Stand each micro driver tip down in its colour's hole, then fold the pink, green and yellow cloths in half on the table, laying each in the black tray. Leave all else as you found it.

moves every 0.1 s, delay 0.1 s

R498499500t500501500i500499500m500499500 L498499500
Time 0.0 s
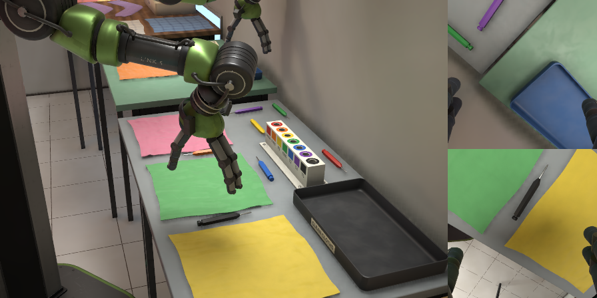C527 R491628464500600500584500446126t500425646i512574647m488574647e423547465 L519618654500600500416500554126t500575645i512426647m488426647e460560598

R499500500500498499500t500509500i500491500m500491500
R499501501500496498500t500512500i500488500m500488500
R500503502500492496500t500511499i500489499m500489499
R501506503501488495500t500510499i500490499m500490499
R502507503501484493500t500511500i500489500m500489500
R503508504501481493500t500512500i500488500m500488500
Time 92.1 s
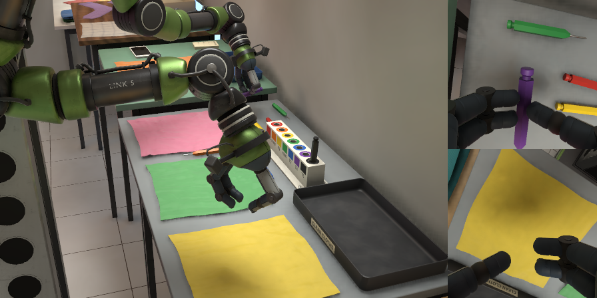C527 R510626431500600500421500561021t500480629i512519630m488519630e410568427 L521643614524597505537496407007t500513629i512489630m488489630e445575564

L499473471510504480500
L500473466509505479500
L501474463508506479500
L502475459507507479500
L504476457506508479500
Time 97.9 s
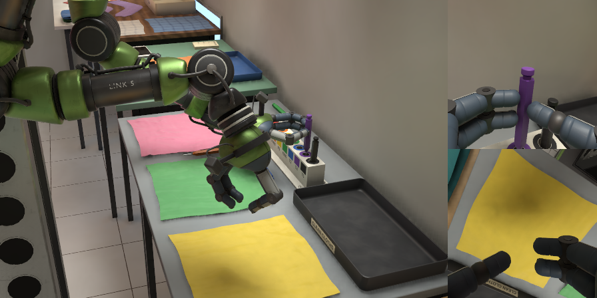C527 R510626431500600500421500561021t500480629i512519630m488519630e411568427 L550630517599501486486500401007t500513629i512489630m488489630e427580541

L500507500
L500507500
L500507500
L499507500
L499507500
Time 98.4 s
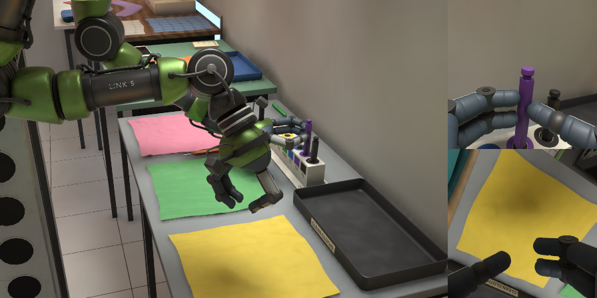C527 R510626431500600500421500561021t500480629i512519630m488519630e411568427 L551633517599501486486500401007t500513629i512489630m488489630e430580541

L499507500
L499507500
L499507500
L499506500
L499506500
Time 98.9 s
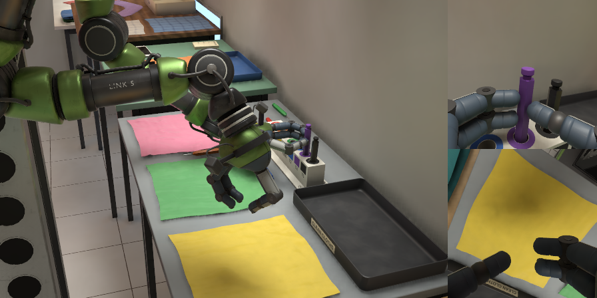C527 R510626431500600500421500561021t500480629i512519630m488519630e411568427 L550636517599500486486500401007t500513629i512489630m488489630e432580541

L499505500
L500504500
hold
hold
hold
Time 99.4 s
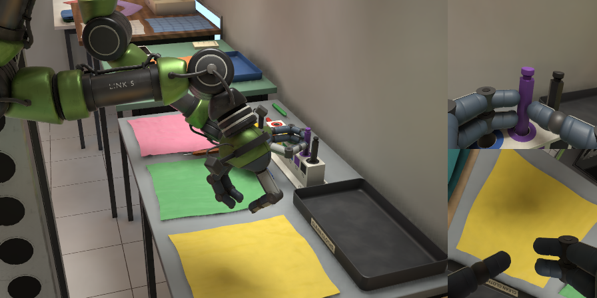C527 R510626431500600500421500561021t500480629i512519630m488519630e411568427 L551638517599500486486500401007t500513629i512489630m488489630e434580541

hold
Lt500498499i500502499m500502499
Lt500500499i500501500m500501500
Lt500502500i500498500m500498500
Lt500503500i500497500m500497500
Lt500504500i500496500m500495500
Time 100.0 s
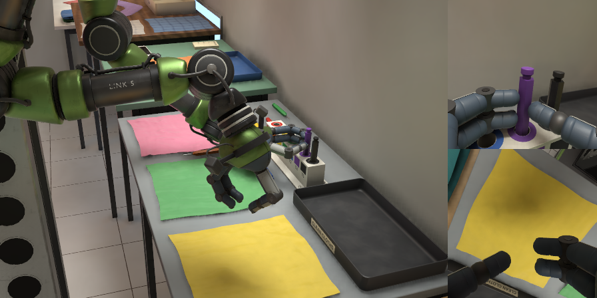C527 R510626431500600500421500561021t500480629i512519630m488519630e411568427 L551638517599501486486500401010t500515629i512488630m488488630e434580541

Li500496500
hold
Li500498500m500498500
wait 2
R500500503500499500500i500499500 L492499501t500509500i500491500m500491500
R500499506500497500500t500503499i500498499m500498499 L483497502t500517503i500483503m500483503
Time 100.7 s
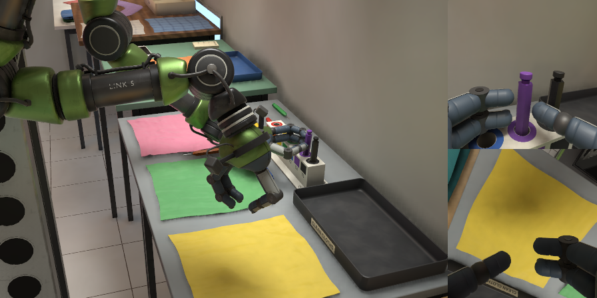C527 R510626431500600500421500561021t500480629i512519630m488519630e411568426 L551638517599501486486500401018t500518629i512483630m488483630e434580541

R501499511500494499500t500501500i500499500m500499500 L471495504t500523514i500476514m500476514
R502499515500492499500t500502499i500498499m500498499 L462492507t500519515i500479515m500479515
R502499519500490499500t500501501i500498501m500498501 L457489511498499502500t500512510i500487510
R503499521500489499500t500501500i500499500m500499500 L456486515497499506500t500508504i500492504m500493504
R503500523500489498500t500503499i500498499m500498499 L462484519495497511500
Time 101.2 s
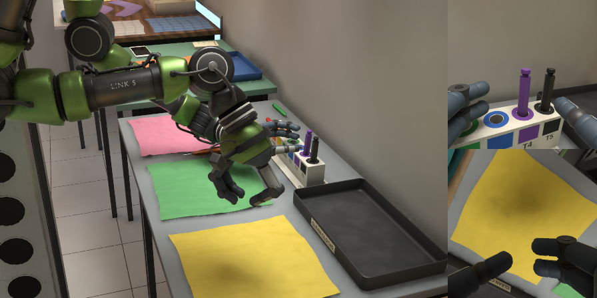C527 R511626436501600500415501553017t500482629i512517630m488517630e412569422 L538636520599502487487499401073t500545644i512455646m488455646e417580540

R504500524500489498500t500501500i500499500m500499500 L469484521494496514500t500503501
R504500525500488498500t500500501i500500501 L477486523494494516500
R505500526500488498500m500500501 L482488524494493518500
R505501527500488498500 L486489526493492518500
R505501527501488498500 L489490527493491519500
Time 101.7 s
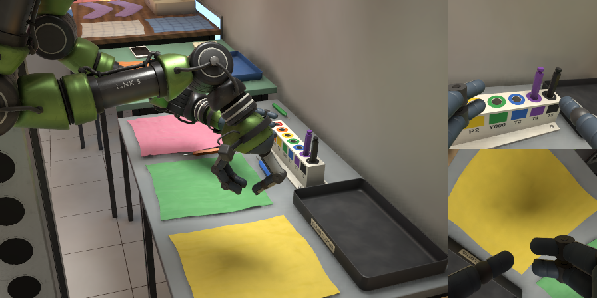C527 R512626446504600500408504539016t500483629i512516631m488516630e417570415 L527631529597522492494489401080t500549645i512452647m488452646e400577535

R504501528501488498500 L492491529493490518500
R504501529501489497500 L494491530493489518500
R504501530501489497500 L495492531493488518500
R504501530501489497500 L496493531493487518500
R504502530501489497500 L497494532493486517500
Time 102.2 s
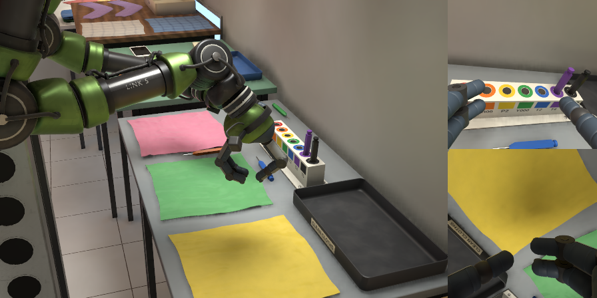C527 R514626457507600501403507524016t500483629i512516631m488516631e423571411 L524628540589545501512480403080t500549645i512452647m488452646e396575530

R504502530501490497500 L498495533493485517500
R504503530501490497500 L499496534492484516500
R504503530501491497500 L501496534492483515500
R504503530501491498500 L501497534492483514500
R504503530501491498500 L502498534492482513500
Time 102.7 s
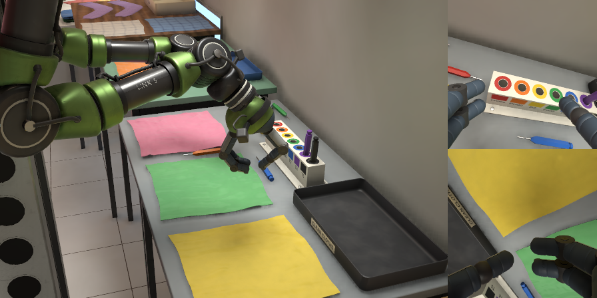C527 R516628469511599503401510510016t500483629i512516631m488516631e431574410 L524627554575565513536476410080t500549645i512452647m488452646e399576529

R504504530501491497500 L502499534492482512500
R504504530501492497500 L503499534491482512500
R504505530501493497500 L503500534491482511500
R504505530501493498500 L503501534491481511500
R504505530501493498500 L504502535491480510500
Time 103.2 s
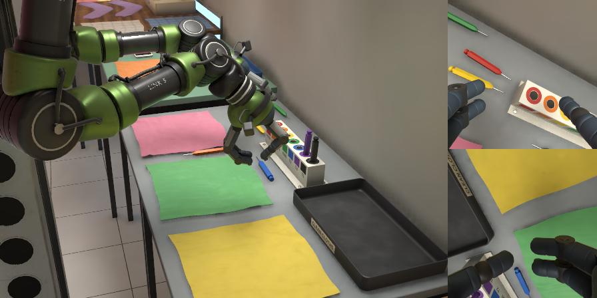C527 R518629481514599505401514499016t500483629i512516631m488516631e438576413 L524627568559578521561474425080t500549645i512452647m488452646e406578530

R503505529501493497500 L504502534491480509500
R503506529501494497500 L505502535491480508500
R503507529501494498500 L505503534491480508500
R503508529501494498500 L505504534491480508500
R503508529500494498500 L505505534491480507500
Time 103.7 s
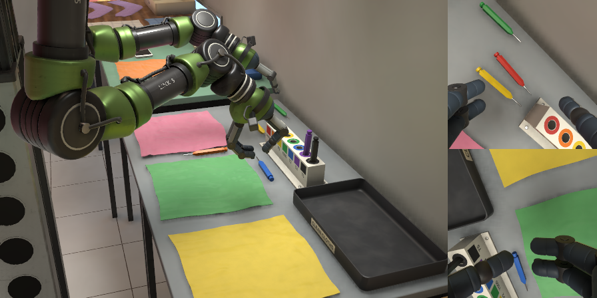C527 R520632493516598508402517491016t500483629i512516631m488516631e444578418 L526628582542587524581474448080t500549645i512452647m488452646e415580535

R503508529500495498500 L506505534491480506500
R503509529500495498500 L506506533490480506500
R503510528500495498500 L506507533490480506500
R503511528500495498500 L506507533490480506500
R503512527499495499500 L507509533491480506500
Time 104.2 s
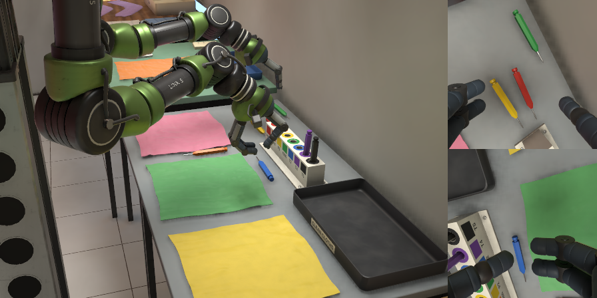C527 R522636505519598509403520483016t500483629i512516631m488516631e450580424 L528631595528594521594477476080t500549645i512452647m488452646e425580541

R503513526499496499500 L507509532491480506500
R503515525498496499500 L508511532491480506500
R504516524498496500500 L509513531490480506500
R504518523497497500500 L509515530490480507500
R504520521497497501500 L510517528490481507500
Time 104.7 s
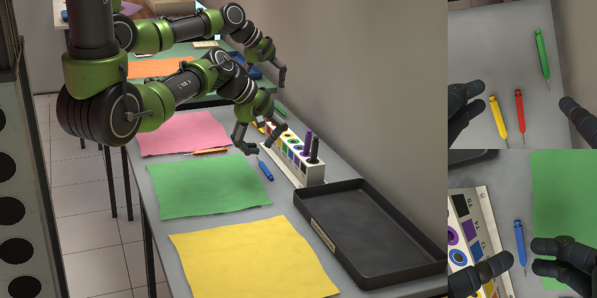C527 R523642515519598507405520477016t500483629i512516631m488516631e455580433 L531636608515598513599484505080t500549645i512452647m488452646e437579550

R504521517 L511518525490482507500
R504521513 L510518522491485507500
R503518509 L509516516492488507500
R502514505 L507512511494491506500
R501508502500500500500 L504507506
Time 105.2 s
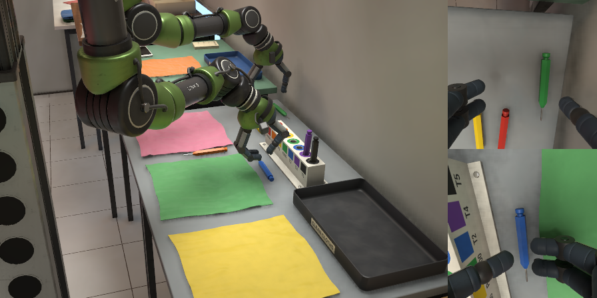C527 R525650522518598505405519475016t500483629i512516631m488516631e459580440 L535644617503600502596497528080t500549645i512452647m488452646e450575560

L501503502498497502500
hold
hold
L500499499
hold
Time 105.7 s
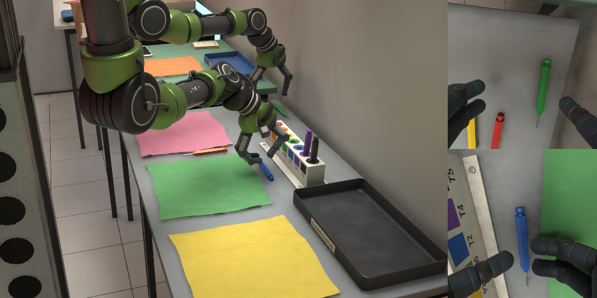C527 R525652522518598505405519475016t500483629i512516631m488516631e459580440 L536646618500600499595500532080t500549645i512452647m488452646e452574561

hold
hold
hold
R500500498 L499498498
hold
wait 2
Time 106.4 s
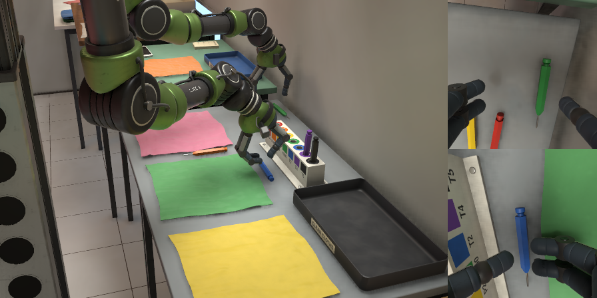C527 R526652522518598505405519475016t500483629i512516631m488516631e459580440 L536645618500600499595500532080t500549645i512452647m488452646e452574561

hold
Rt500501499i500498499m500499499
R499501498t500504498i500497498m500497499
R500503498500500499500t500501500i500499500m500499500
R500505498t500502499i500498499m500498499
R500506498501500498500t500499501i500500501m500500501
R500507498501499498500
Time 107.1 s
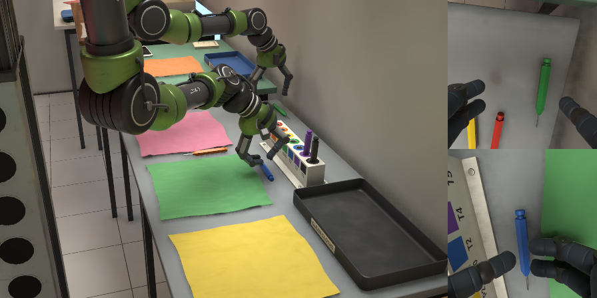C527 R526653522519598505405520475011t500485628i512514630m488514630e459580440 L536645618500600499595500532080t500549645i512452647m488452646e452574561

R500507498501499498500
R500507498500500498500
R500507498500500498500
R500507498
R501507499
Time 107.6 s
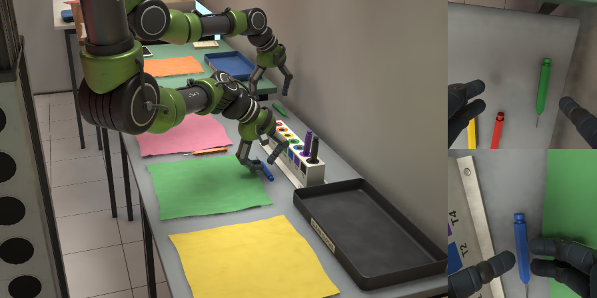C527 R526656521522597505406522474013t500485629i512514631m488514631e459580440 L536645618500600499595500532080t500549645i512452647m488452646e452574561

R501507499
R501507499
R501507499
R501506500
R500506499
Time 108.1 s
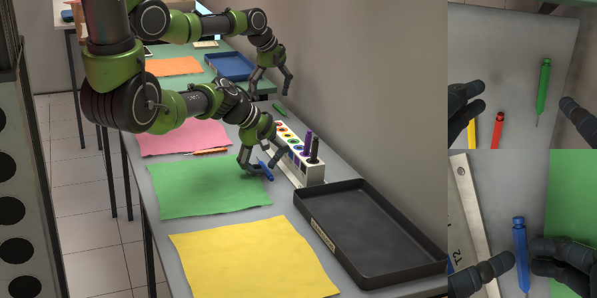C527 R527659521522597505406522474013t500485629i512514631m488514631e459580441 L536645618500600499595500532080t500549645i512452647m488452646e452574561

hold
R499502499
hold
hold
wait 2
R500500499
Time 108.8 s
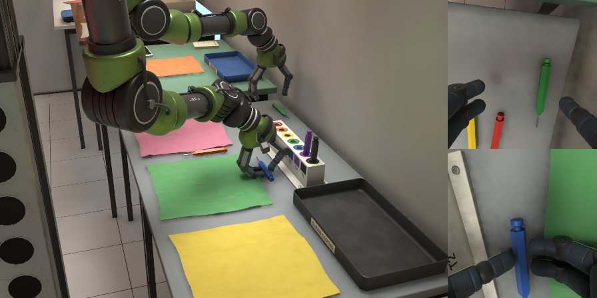C527 R527660521522597505406522474013t500485629i512514631m488514631e460580442 L536645618500600499595500532080t500549645i512452647m488452646e452574561

R500501499
hold
R499501499
R499501499
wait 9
Rt500501501
hold
hold
hold
hold
hold
hold
hold
Rt500500499m500501500
hold
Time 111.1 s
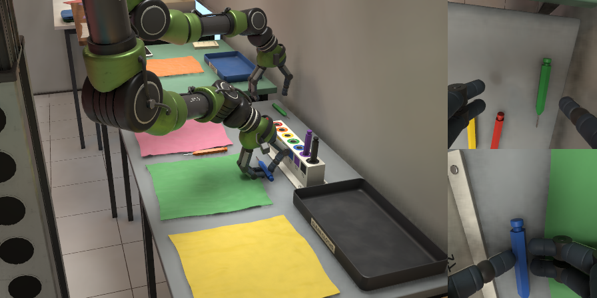C527 R527661521522597505406522474012t500485630i512514631m488514631e460580442 L536645618500600499595500532080t500549645i512452647m488452646e452574561

hold
Rt500499500
hold
hold
hold
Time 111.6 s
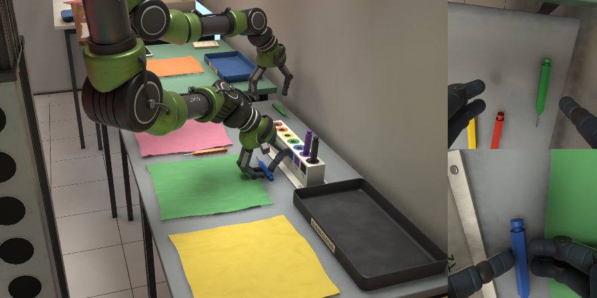C527 R527661521522597505406522474013t500484629i512514631m488514630e460580442 L536645618500600499595500532080t500549645i512452647m488452646e452574561

Rt500505500i500495500m500496500
hold
Rt500499500i500495500m500495500
Rt500498500i500500499m500498500
Rt500503498i500498498m500499499
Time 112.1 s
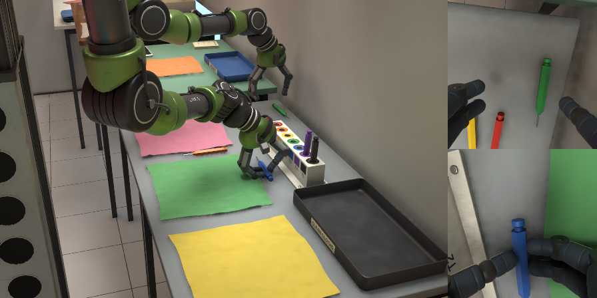C527 R527661521522597505406522474009t500485630i512512631m488511631e460580442 L536645618500600499595500532080t500549645i512452647m488452646e452574561

R500500499t500507497i500497498m500498498
Rm500498499
hold
hold
R500499499t500503499
